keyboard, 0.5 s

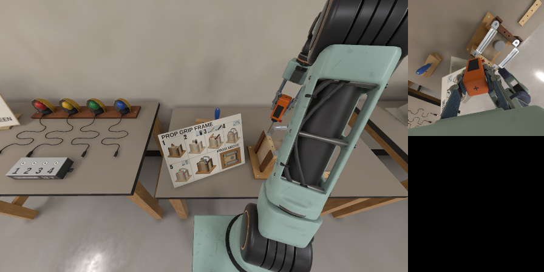R 331 401 496, -9 99 -8, 77 2 -64, 41. Base. Head 0 50. Camera 1501, 0 77 64, 100 0 0

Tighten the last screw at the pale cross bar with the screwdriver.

> f2 x10
